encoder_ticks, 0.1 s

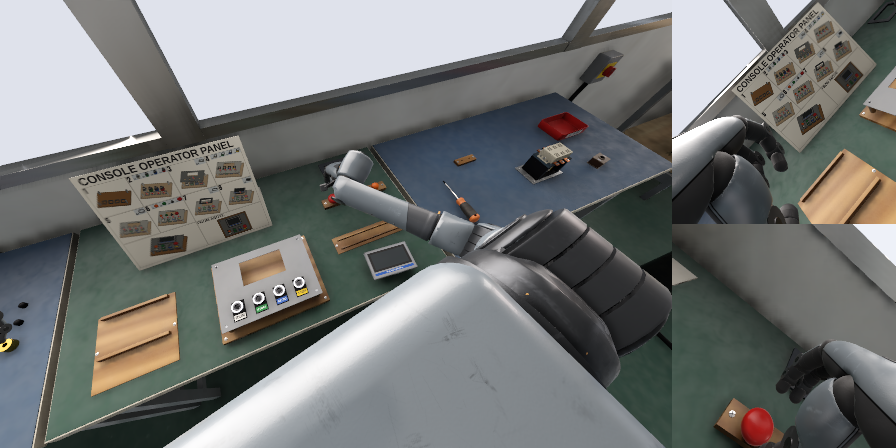R joints 5 41 -24 98 14 -56 44, 573 -329 79, 1 -1 -100, 98 -18 2, 52, tips 17 13 123, 27 81 125, 6 81 125, -13 40 67. L joints 49 129 -72 138 109 -22 -9, 419 393 291, 0 0 -100, -91 42 0, 19, tips 18 -21 108, 26 -70 109, 6 -44 75, -13 -40 67. Torso joints 824. Base. Head -33 57. Camera 109 -37 715, 45 -29 -84, -54 -84 0
2109,2512,1774,3163,2202,1409,2547,52,17,13,123,27,81,125,6,81,125,-13,40,67,2609,3520,1226,3613,3284,1803,1943,19,18,-21,108,26,-70,109,6,-44,75,-13,-40,67,824,0,0,2048,1676,2700

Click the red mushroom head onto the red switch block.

2116,2499,1765,3133,2192,1428,2548,52,17,13,123,27,81,125,6,82,125,-13,40,67,2609,3519,1226,3612,3284,1803,1943,19,18,-22,108,26,-70,109,6,-44,74,-13,-40,67,824,0,0,2048,1677,2700
